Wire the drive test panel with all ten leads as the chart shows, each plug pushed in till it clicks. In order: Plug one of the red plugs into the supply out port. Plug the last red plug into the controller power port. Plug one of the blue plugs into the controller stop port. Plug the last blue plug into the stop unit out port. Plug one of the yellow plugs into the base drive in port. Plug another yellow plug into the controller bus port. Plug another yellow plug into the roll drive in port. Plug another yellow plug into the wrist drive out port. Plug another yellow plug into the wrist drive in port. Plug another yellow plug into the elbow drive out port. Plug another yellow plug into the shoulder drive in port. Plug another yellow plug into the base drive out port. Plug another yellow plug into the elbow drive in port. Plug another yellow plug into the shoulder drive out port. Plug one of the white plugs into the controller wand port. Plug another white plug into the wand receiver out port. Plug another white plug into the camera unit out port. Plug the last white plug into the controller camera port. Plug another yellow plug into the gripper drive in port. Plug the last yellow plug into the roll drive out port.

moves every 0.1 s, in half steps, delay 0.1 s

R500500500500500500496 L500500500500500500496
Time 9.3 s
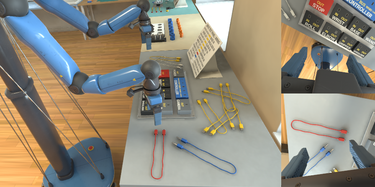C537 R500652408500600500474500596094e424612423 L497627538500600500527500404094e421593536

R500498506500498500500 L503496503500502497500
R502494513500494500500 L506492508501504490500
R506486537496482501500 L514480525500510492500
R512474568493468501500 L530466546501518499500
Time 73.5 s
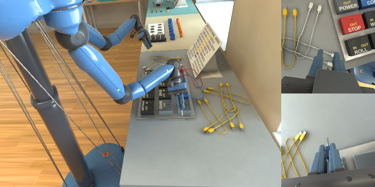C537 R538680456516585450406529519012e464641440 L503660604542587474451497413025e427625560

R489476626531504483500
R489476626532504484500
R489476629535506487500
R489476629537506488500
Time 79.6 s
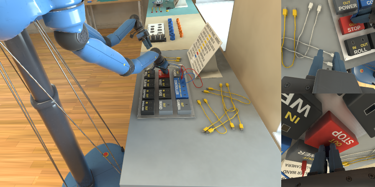C537 R529690560532586540422500563012e469623471 L503660603542587474451497413025e427625560

hold
hold
R500510497
R500500497496500501510
R500498497496500501507
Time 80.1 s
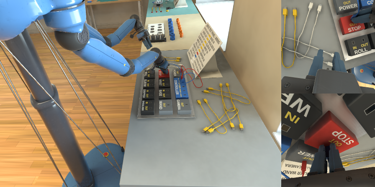C537 R529690560532586539422500563012e468623471 L503660604542587474451497413025e427625560

R499498499499500501500
hold
hold
R500498500
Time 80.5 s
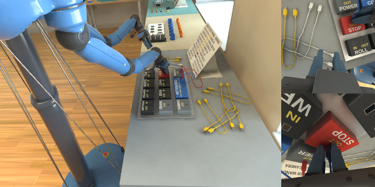C537 R529690560531587538422500563019e469623471 L504660604542587474451497413025e428625560

hold
hold
hold
hold
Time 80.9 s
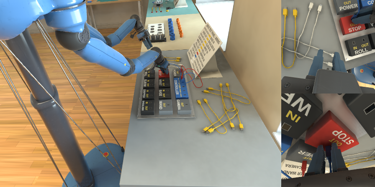C537 R529690560531587538422500563019e469623471 L504660604542587474451497413025e427625560

hold
R496486493500500500511 L494498497
R491468489 L487494493501498499500
R486446483 L467486482503498494500
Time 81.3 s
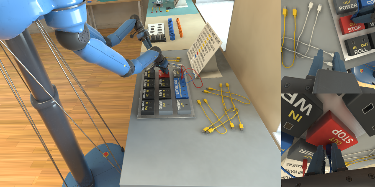C537 R528687559531587538422500563019e467625469 L502659603542587475452498412025e426627559

R484428479 L445478471504496493500
R488426477501504501500 L423472461506494491500
R497436472501510504500 L412466456507494490500
R505462446500520511500 L419470460507494490500
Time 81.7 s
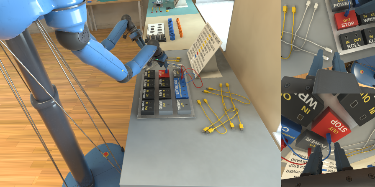C537 R526673555531587538424499565030e465629465 L489654597548585480455504411025e418635553

R512486416503532517500 L437478467504496493500
R516500392506540523500 L463486478501498496500
R517500377506546525500 L481492487500500497500
R517500371507548527500
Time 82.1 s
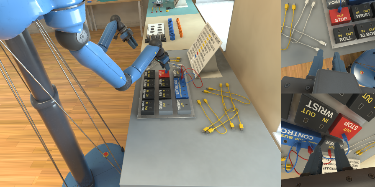C537 R528669535528590534444487581030e464635456 L477650591553583484458509410025e407641544

R517500371509548525500 L497500500
R517498371509548525500
R517498371510548524500
R517498371510546524500
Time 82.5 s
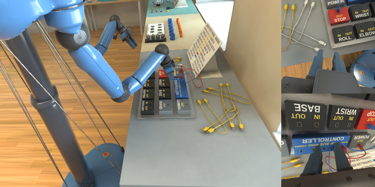C537 R531669506522592532480473594030e461641441 L477650591553583484458509410025e407642543

R516498370510546524500
R517498371512546523500
R517500371513546521500
R516500370514546522500
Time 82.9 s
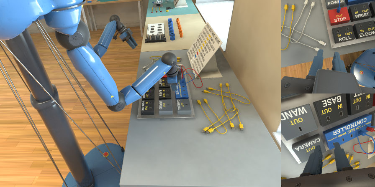C537 R534668478517593534518463591030e457645429 L477650591553583484458509410025e407642543

R516498370514546522500
R517498371514544520500
R517498371516544518500
R517498371516544518500
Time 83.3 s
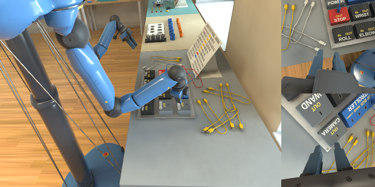C537 R537667449515591540553459574030e455646421 L477650591553583484458509410025e407642543

R517500371516542518500
R517500371516542518500
R518498370517542517500
R517498368517540514500
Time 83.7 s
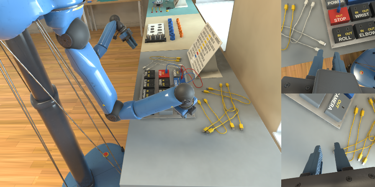C537 R541667421517587546578459547030e458645413 L477650591553583484458509410025e407642543

R516498370517538514500
R517498371519538513500
R516496375519538513500
R513496387517534511500
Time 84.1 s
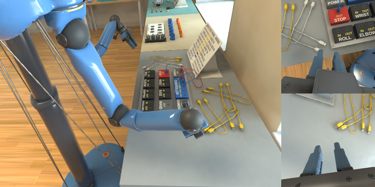C537 R544666392523581553592463516030e464642402 L477650591553583484458509410025e407642543

R512498405513528510500
R508498438507518504500 L500500500
R504498470503510503500
R501500490
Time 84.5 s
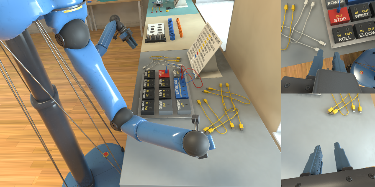C537 R546666374529578556595468496030e468638391 L477650590553583484458509410025e407642543

hold
hold
hold
B500500501
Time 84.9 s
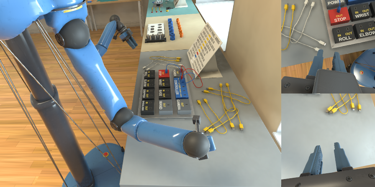C537 R546666374529578556595469495030e469637390 L477650591553583484458509410025e407642543

B503501505
B508502513
B514503522
B520504531
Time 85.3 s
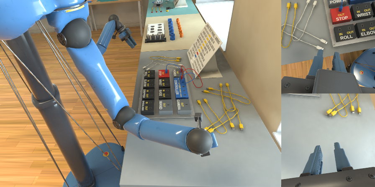C537 R551666381527578557595469499030e474637396 L473649595554583486461509408025e406642546

B525505538
B529506545
B532508550
B534508553
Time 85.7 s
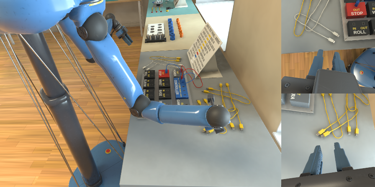C537 R568666408520578559595469510030e486637409 L466650611555583492472509404025e405642552

B534508555
B535509556
B535509555
B533508553
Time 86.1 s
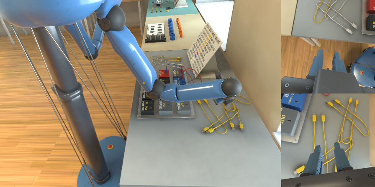C537 R586666449509578562592469526030e505637436 L451650632556583502489509401025e400642564

B530507549
B527506543
R497498497501500499500 B522505536
B517504528
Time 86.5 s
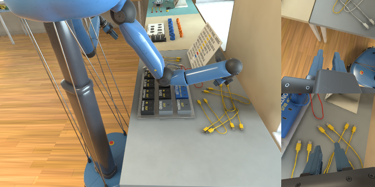C537 R595666486500578562587469539030e518637463 L435650648555583509503509400025e395642573

B512502519
B507501510
hold
hold
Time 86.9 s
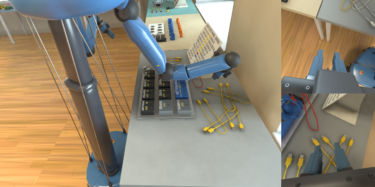C537 R597666499497578562585469543030e521637474 L429650652554583512508509401025e392642576

hold
hold
hold
hold
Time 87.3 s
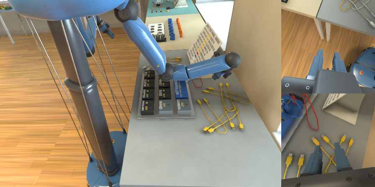C537 R597666498498578563585468543030e521637474 L429650652554583512508509401025e392642576

R500504500 L500504500
R500518500e500518500 L500518500e500518500
R499534499e500536500 L499532499e500536500
R500540500e500542500 L500540500e500542500
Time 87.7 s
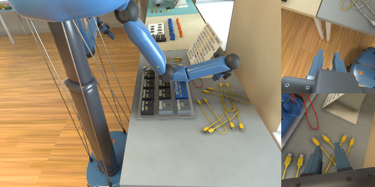C537 R597669498498578563585468543030e521639474 L429653652554583512508509401025e392643576

R500536500e501540499 L501536501e501540501
R500526500e500530500 L500526500e500530503
hold
hold
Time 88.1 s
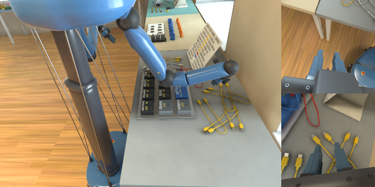C537 R597676498498578563585468543030e521647474 L429660652554583512508509401025e392652576

hold
hold
hold
R507532496494490509500
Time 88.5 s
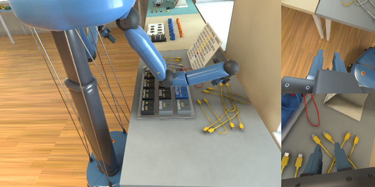C537 R597676498498578563585468543030e521647474 L429660652554583512508509401025e392652576

R513558490490484516500
R510542493494488511500
hold
R499500499
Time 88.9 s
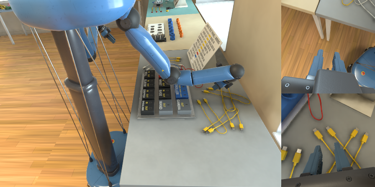C537 R599684497486579559583477551030e528644474 L430660652554583512508509401025e392652576

hold
hold
hold
R499504501500498503500
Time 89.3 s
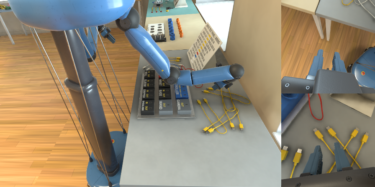C537 R599684497487580559583476551030e528644474 L429660652554583512508509401025e392652576

R493510507500496506500
R482520519500490514500 L500500500
R469530529503484523500
R464536537503484525500
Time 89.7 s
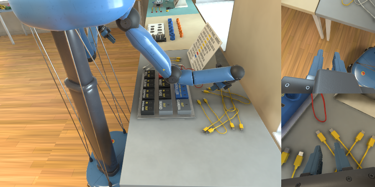C537 R596688500477578558581483555030e529643475 L429660652554583512508509401025e392652576

R462540539502484524500
R472538531503482525500
R479532521503482525500
R486524511502488516500
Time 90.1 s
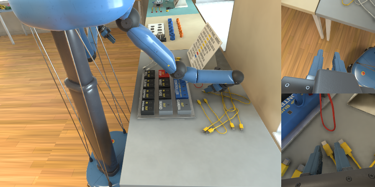C537 R589696507454569556575497566030e536638478 L429660652554583512508509401025e392652576

R493520504
R496510501
hold
hold
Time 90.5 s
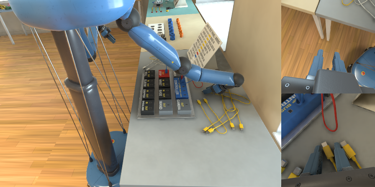C537 R587700508449567554573500568030e542633479 L429660652554583512508509401025e392652576

R500500500500500500470
hold
hold
R500500500
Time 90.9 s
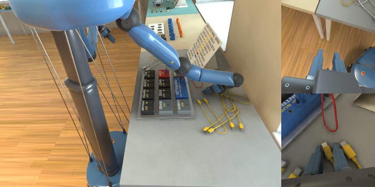C537 R587700508449567554573500568018e542633479 L429660652554583512508509401025e392652576

hold
hold
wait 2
R500488500500506494500
R500476500500512486500
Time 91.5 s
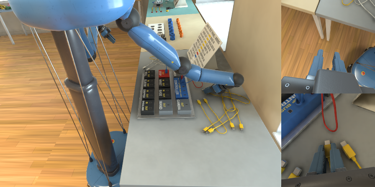C537 R587700509449567554573500568015e542633479 L429660652554583512508509401025e392652576

R500464500501516479500 L499500499501500499500
R499454501503518475500
R497450500504518470500
R497450500507512467500
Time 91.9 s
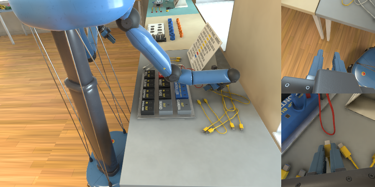C537 R587692509466573559579488560015e527644479 L429660652555583513508510401025e392652576

R496450504509498459500
R493452507511482452500
R492460509511466452500
R492466509509458450500
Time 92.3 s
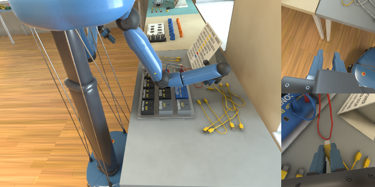C537 R586681509489576564571461559015e514651478 L429660652555583513508510401025e392652576

R492470511509454450500
R490470510507454450500
R492470509505454452500
R490470510504454450500
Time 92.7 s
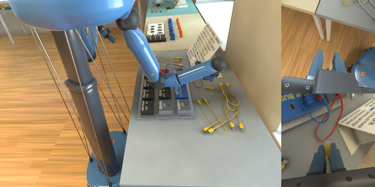C537 R584674512497575566527438573015e510653479 L429660652555583513508510401025e392652576

R490470510505454449500
R490472510505456452500
R492474509502462458500
R494480506501470465500
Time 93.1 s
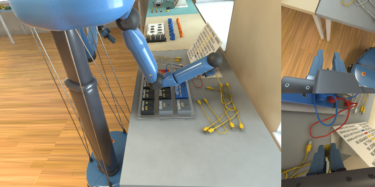C537 R582668514502574568476435572015e507654479 L429660652555583513508510401025e392652576

R497488503501482479500
R499494501501492490500
hold
hold
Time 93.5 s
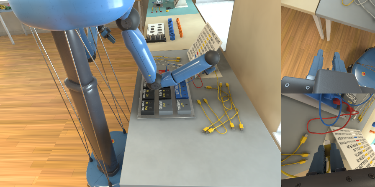C537 R581665515505573569453441566015e505654479 L429660652555583513508510401025e392652576

hold
B496503500
B488509501
R496496499 L497498500 B478516501
